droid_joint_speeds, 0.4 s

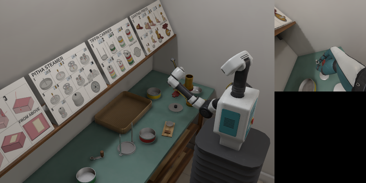R joints 31 13 92 -40 -89 116, 561 -459 256, 71 -30 -63, -39 -92 0, 0, tips 16 38 124, 16 59 125, 6 45 63, -10 42 56, -22 42 51. Torso joints 369. Base. Camera -231 1376 1457, 42 -71 -57, -86 -51 0

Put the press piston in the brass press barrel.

[0.02, 0.41, 0.25, 0.31, -0.34, -0.06, 1.00, 0.000, 0.000, 0.000, 0.000, 0.000, 0.000, 0.000, 0.000, 0.000, 0.000, 0.000, 0.000, 0.000, 0.000, 0.000, 0.000, 0.000, 0.000, 0.000]
